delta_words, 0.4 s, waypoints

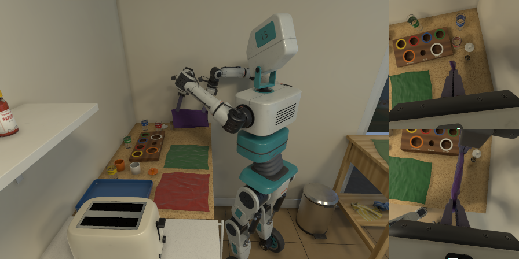R 47 539 1351, -31 95 3, 8 0 100, 9. L -129 537 1370, -31 95 2, 8 0 100, 2. Base. Camera 729, -1 45 89, 100 3 0

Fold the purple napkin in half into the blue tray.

R down 1 tipaway 0 close 4 L right 0 tipaway 0 close 2 B500500500
